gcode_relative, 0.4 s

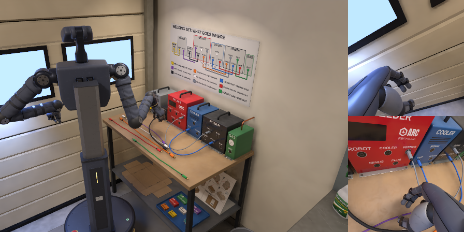R 204 -518 942, 30 16 -94, -42 -86 -28, 23, tips 15 28 125, 24 65 125, 7 66 126, -10 40 66, -21 39 60. L 289 201 986, 16 -11 -98, -86 -50 -9, 23, tips 15 -27 125, 24 -66 126, 7 -66 125, -10 -40 66, -22 -40 59. Base. Camera -1684 68 1938, 84 -32 -44, -34 -94 3

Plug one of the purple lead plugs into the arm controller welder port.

T1 G91 G1 X0.0 Y0.0 Z0.0 A0.0 B0.0 C0.0 S23.0
T2 G91 G1 X0.0 Y0.0 Z0.0 A0.0 B0.0 C0.0 S24.0
M100 (base) -0.1 0.0 4.9
